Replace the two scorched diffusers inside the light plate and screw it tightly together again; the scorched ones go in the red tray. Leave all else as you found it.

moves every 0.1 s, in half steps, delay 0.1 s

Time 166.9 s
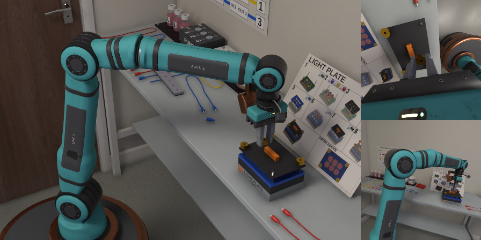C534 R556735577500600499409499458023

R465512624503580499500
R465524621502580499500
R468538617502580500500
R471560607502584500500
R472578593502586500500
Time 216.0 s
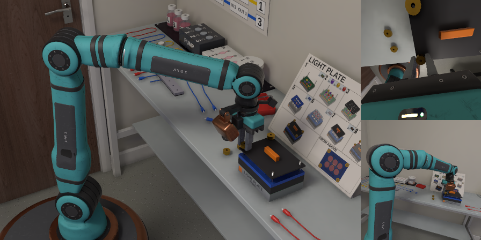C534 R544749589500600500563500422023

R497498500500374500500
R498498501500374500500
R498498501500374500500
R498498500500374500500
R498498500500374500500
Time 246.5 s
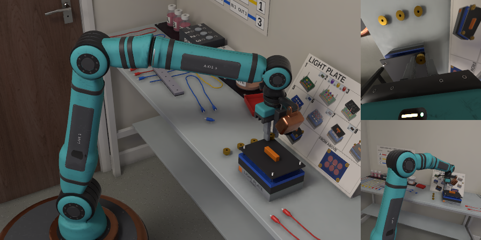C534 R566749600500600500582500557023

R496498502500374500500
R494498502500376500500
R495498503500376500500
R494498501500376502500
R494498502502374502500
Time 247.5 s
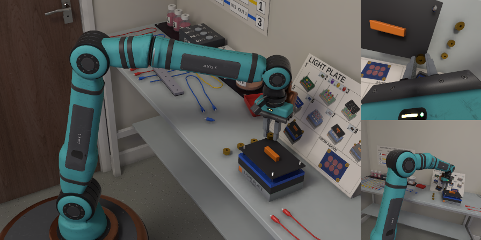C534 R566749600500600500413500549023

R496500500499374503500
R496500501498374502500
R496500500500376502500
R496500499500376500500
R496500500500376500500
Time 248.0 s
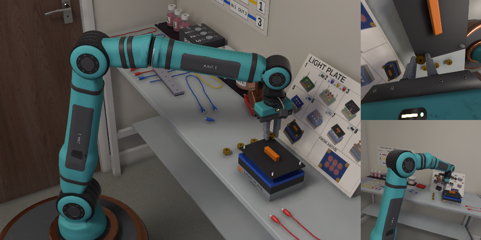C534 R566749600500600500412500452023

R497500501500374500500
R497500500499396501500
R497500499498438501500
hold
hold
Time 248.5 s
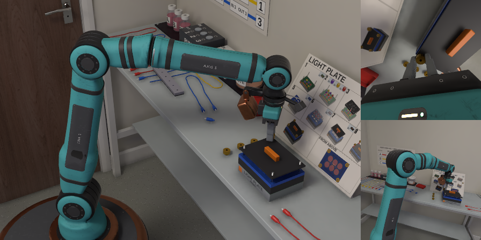C534 R566749600500600500471500404023

R498500501500500500500
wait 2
R498500501500514500510
R498500501500534500500
R498500501498570501500
R496496501498602501500
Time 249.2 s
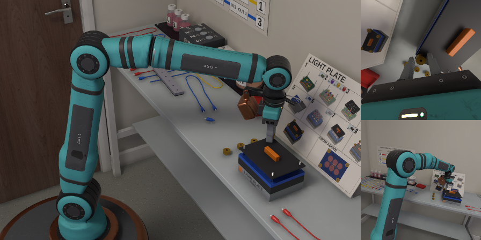C534 R566749600500600500464500407033

R496496502500620500500
R497496500500626500500
R497496500500626500500
R497496501500626500500
R498496501499626498500
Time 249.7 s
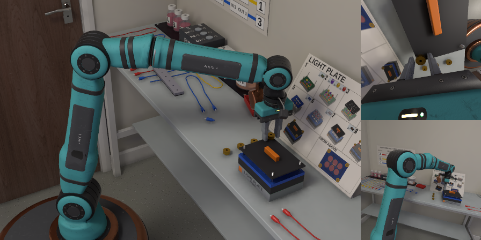C534 R566749600499600500404499471033

R496498502500626498500
R496498502500626498500
R498498501500626500500
R498496501500626500500
R499498501500626500500
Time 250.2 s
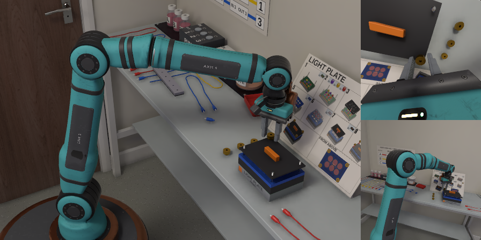C534 R566749600500600500425499566033

R497496500498626499500
R497496501498626499500
R498496501500626500500
R498498502500626500500
R498498500500626500500
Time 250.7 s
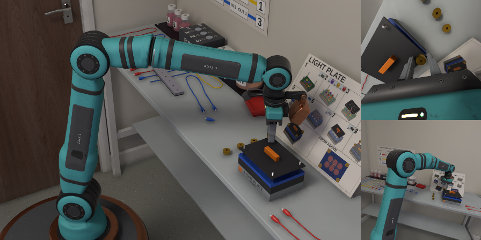C534 R566749600500600500517500598033

R498498501498626501500
R497496502500626500500
R496496501499626499500
R497496501498626499500
R497498501500626500500
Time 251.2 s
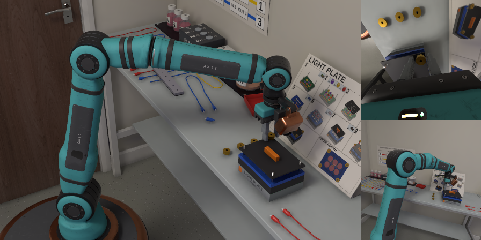C534 R566749600500600501589500546033

R500498502500626500500
R498498500500626500500
R498496500500626500500
R496498502501626502500
R497498502501598502500
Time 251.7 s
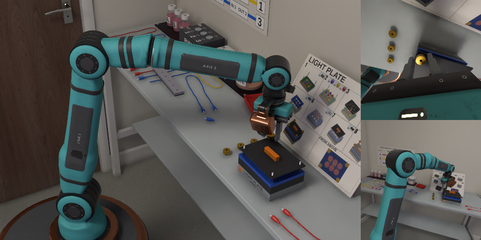C534 R566749600501600500580499440033

R497498500500554500500
hold
R497496501500502500500
hold
R499498502500500500467
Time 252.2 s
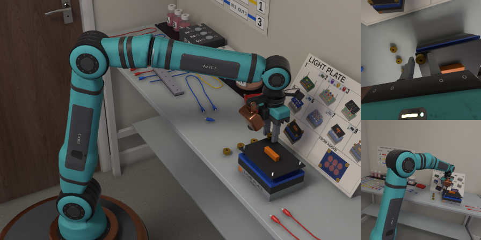C534 R566749600500600500546500411033

R497498501500490500500
R497498501500476500500
R497498501500446500500
R497496501500412500500
R497496500500386500500
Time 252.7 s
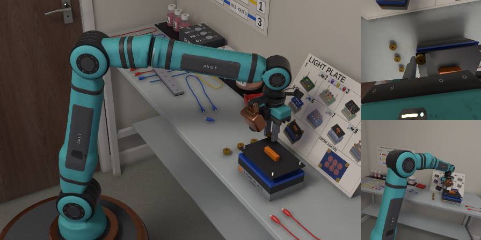C534 R566749600500600500559500419024

R497496500500376500500
R497496502500374500500
R496496501500374500500
R496496501500374500500
R498496502500374500500
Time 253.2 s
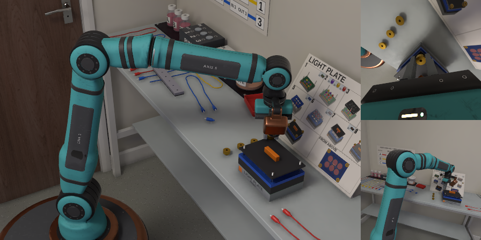C534 R566749600500600500600500503024

R498496501500374500500
R497496501500374500500
R497496500500374500500
R499496501500374500500
R497496502500374500500
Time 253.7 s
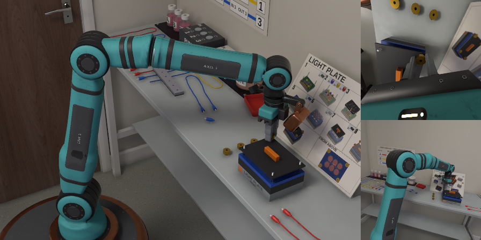C534 R566749600500600500550500587024

R496496501500372500500
R498496500500372500500
R498496502500374500500
R498496501500374500500
R497496501500374500500
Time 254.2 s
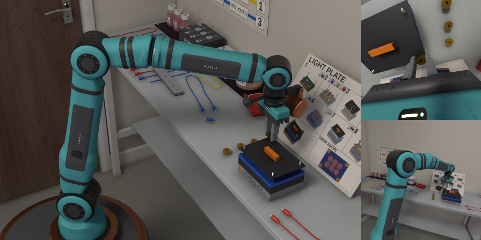C534 R566749600500600500452500588024

R499496502500374500500
R498496501500374500500
R498496501500374500500
R498496501500374500500
R498496502500374500500
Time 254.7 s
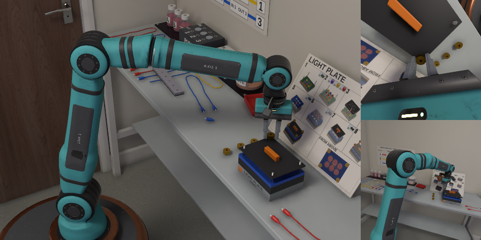C534 R566749600500600500400500505024

R498496502500374500500
R497496501500374500500
R499496502500374500500
R499496501500386500500
R498496501500428500500
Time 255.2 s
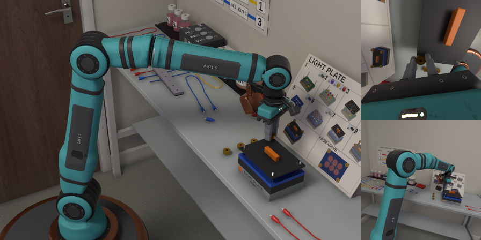C534 R566749600500600500443500418024

R498496501500470500500
hold
hold
R499496502500514500510
R499496502500532500500
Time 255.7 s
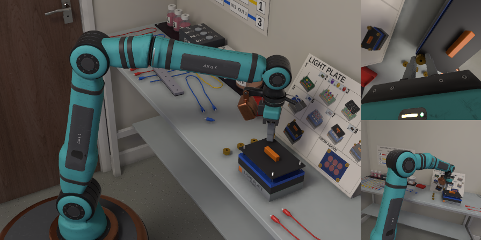C534 R566749600500600500472500404024

R498496501500568500500
R498498501500600500500
R498498501500622500500
R498498501500626500500
R497496500501626498500
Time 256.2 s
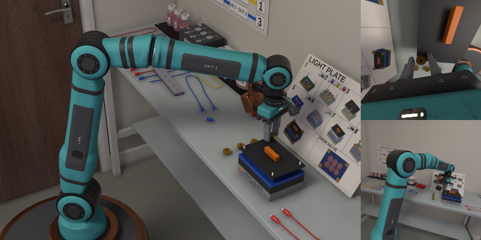C534 R566749600500600500424499435034

R497496501501626498500
R496496501501626498500
R498498502500626500500
R498498500500626500500
R498498501500626500500
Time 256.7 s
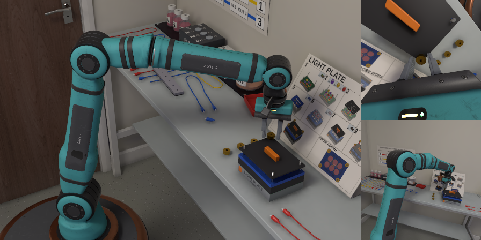C534 R566749600500600500405500531034

R497496502500626500500
R496496501500626500500
R497496500498626499500
R497498501498626499500
R498498501498626500500
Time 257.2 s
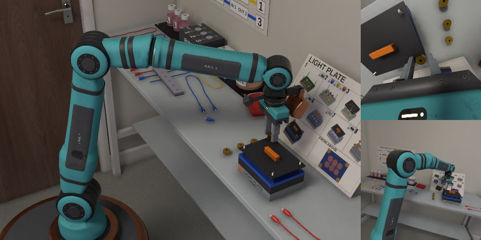C534 R566749600500600501467499594034

R498498502500626500500
R498496500500626500500
R498496501500626500500
R497496502499626498500
R497498503499626499500
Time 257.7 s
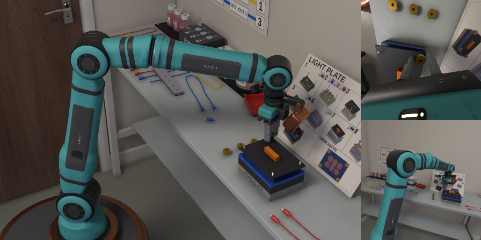C534 R566749600500600500570500571034

R497498501500626500500
R497498501500626500500
R498498500500626502500
R498496502500624500500
R498498500500590500500
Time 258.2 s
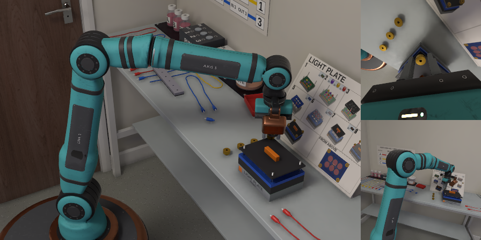C534 R566749600500600500597500477034

R498498501500546500500
hold
hold
hold
R496496501500486500466
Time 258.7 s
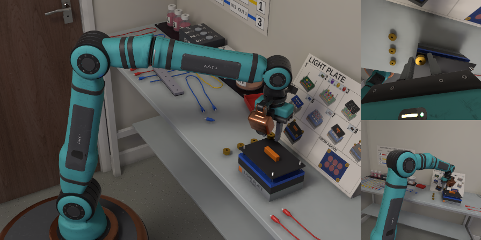C534 R566749600500600500581500441034

R497496502500468500500
R497496502500432500500
R498496501500400500500
R498496501500378500500
R498496501500374500500
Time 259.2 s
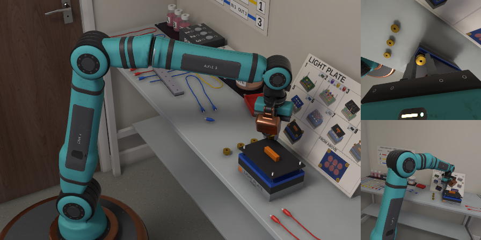C534 R566749600500600500594500465023

R498496500500374500500
R498496500500374500500
R497496501500374500500
R497496501500374500500
R499496501500374500500
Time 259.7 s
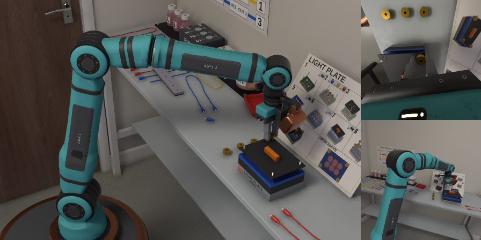C534 R566749600500600500572500569023

R498496501500374500500
R498496501500374500500
R498496500500374500500
R498496502500374500500
R498496502500374500500
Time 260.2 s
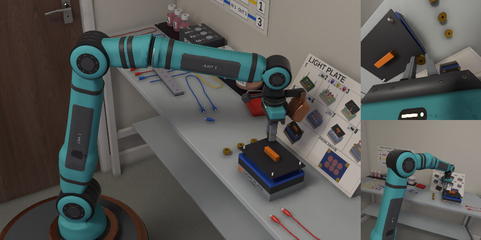C534 R566749600500600500479500598023

R497496501500372500500
R497496500500372500500
R499496501500374500500
R497496502500374500500
R496496501500374500500
